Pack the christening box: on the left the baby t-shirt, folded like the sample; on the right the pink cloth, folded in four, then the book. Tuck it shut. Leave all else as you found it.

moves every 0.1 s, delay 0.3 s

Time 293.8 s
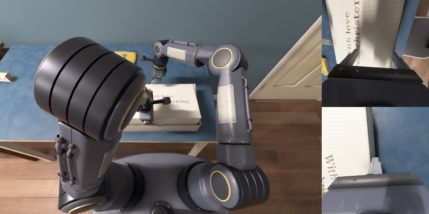C560 R487670383474596487497513599000e550583336 L488659333514595526501526404101e480536276 E500560

L500499493
L500500493499500500500
L500502493
L500504494
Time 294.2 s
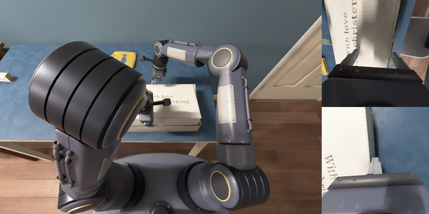C560 R487670383474596486497513599000e549583336 L488658331514596525502525403100e481536274 E500560

L500505494498500500500
L500506494
L500506496
L499506497499500500500
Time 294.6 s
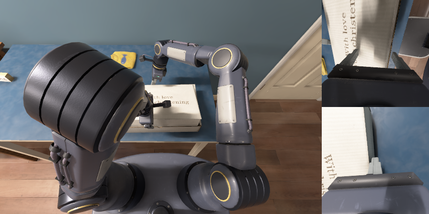C560 R487670383474596486497513599000e549583336 L488658329514596525502525403100e480535273 E500560

L499506497498500500500
L499506497e498502510
L500506498e497502511
L500506498
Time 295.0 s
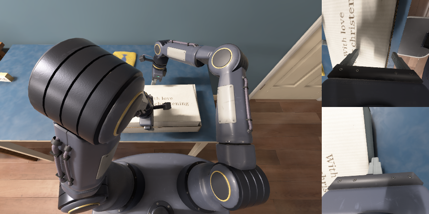C560 R487670383474596486497513599000e549583336 L488661328514596524501524403100e480536275 E500560

L500506498499500500500
L500506498
L500505498
L500505498
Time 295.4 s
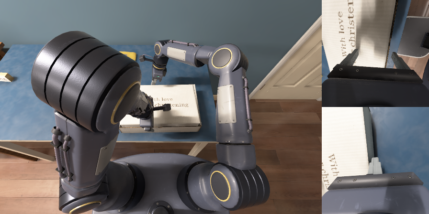C560 R487670383474596486497513599000e550583336 L488663327514596523502523403100e479536279 E500560

L500505499
L500505499
L500504499
L500503499
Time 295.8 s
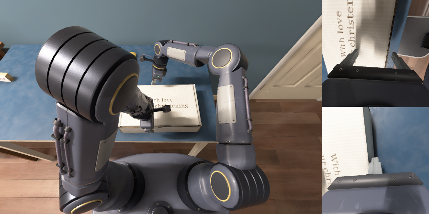C560 R487670383474596486497513599000e550583336 L488665327513597522501522403100e478537282 E500560

hold
hold
R500495501 L500497499
R500490502 L500493498
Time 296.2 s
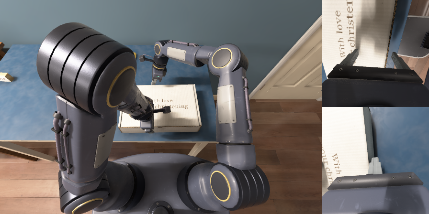C560 R487670383474596486497513599000e550583336 L488667327513597522501522403100e477537285 E500560

R500486502 L500490498
R500485502 L500488498
R501483502 L500487499
R502482502500500500540 L500486499
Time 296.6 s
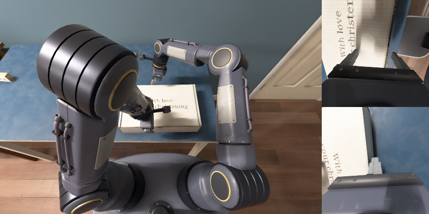C560 R487668383474596486497513599000e549583335 L488666326514597522501522402100e478537283 E500560

R502481501500500500540 L500485499
R503480499500500500540 L499484499
R509477497501500499540 L497482500498500499500
R516476495502500499540 L493480501497500499500
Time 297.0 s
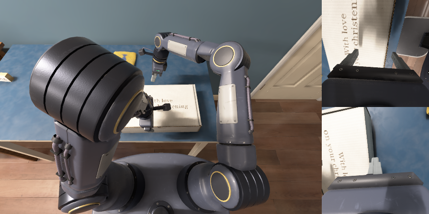C560 R488661385474596486497513599000e549580334 L488661326514597522501522402100e480536275 E500560

R523476493501501499540e522482489 L487479501496500499500
R529474491501501500537 L481477503496500499500
R534474490502500500500 L475476504496501499500
R536477488502500499500 L472478504496501499500
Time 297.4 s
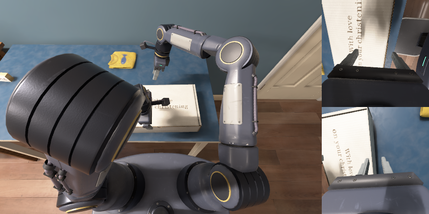C560 R492652384475596488497512599043e553574332 L487653326515597519502519402100e480534267 E500560

R537479487 L470479505496500499500
R536482486501500499500 L470482504496500499500e492498503
R537484485502500499500 L470484504497500499500e497500506
R538486483502501499500 L470486505497500499500e502502509
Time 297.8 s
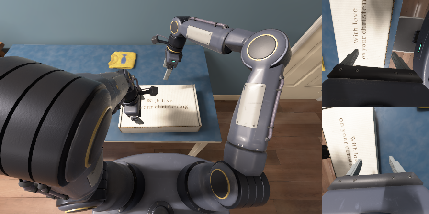C560 R506641380475597491498509600080e565564324 L477643328517598513501513401100e473531264 E500560

R539487482502501499500 L468487505497500499500e502502512
R540488480502500499500 L467488505497500500500e502503514
R540489479 L467489505498500500500e497502516
R540490478501500499500 L467490505498501499500e497503518
